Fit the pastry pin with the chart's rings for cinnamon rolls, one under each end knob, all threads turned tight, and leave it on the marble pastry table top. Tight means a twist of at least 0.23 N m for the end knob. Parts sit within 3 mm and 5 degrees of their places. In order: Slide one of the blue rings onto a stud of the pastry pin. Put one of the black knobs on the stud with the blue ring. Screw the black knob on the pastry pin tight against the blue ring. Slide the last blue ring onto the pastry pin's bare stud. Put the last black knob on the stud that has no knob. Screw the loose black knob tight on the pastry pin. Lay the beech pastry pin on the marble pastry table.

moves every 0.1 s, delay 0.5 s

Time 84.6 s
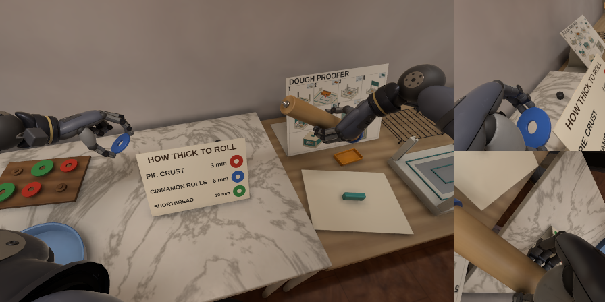C549 R571606369455549575472572436041t516518624i521574625m504574625r488574621l473572609e615566273 L433604350547588508458530414056t515489625i524419625m506418625r490459560l479459554e369528267

L552481508501498489500t501493499
L551482509501498490500t501494500i500504500m500503499
L551484509501499490500t500495500i500503500m500502499e519575530
L556483509501499490500t500496500r500501501l500500501e533580535
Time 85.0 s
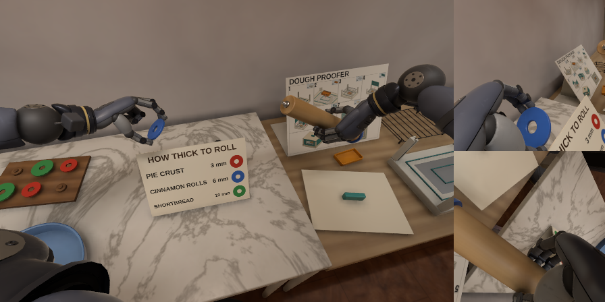C549 R571606369455549575472572436041t516518624i521574625m504574625r488574621l473572609e615566273 L458594353562578510466538414056t515489625i524419625m506417626r490459559l479459554e369536275

L559484510501499490500t500495500
L561485511501499491500t500493500
L559489510500499492500i500504500m500503500
L553493509500499493500t500492500r499499499l501500499
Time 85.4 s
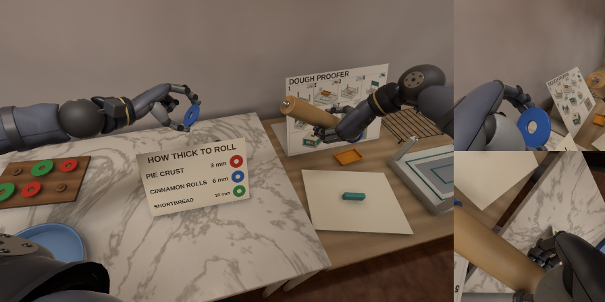C549 R571606369455549575472572436041t516518624i521574625m504574625r488574621l473572609e615566273 L480586356573568512474543414056t515489624i524419626m506417626r490458558l478459553e372554288

L541497507501499495500
L527501504
L514502502t501493499
L505501500
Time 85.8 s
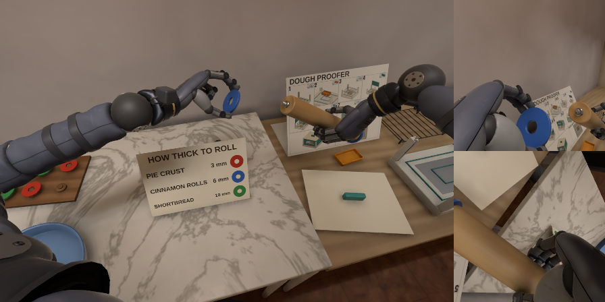C549 R571606369455549575472572436041t516518624i521574625m504574625r488574621l473572609e616566273 L505579361581557513481547414056t515489624i524419626m506417625r490459559l478459554e390585303

hold
L499500499t501494500
Lt501495500i499503500
Rt498543484l499498500 L500500499t500496500m500502500r500500501l500500501
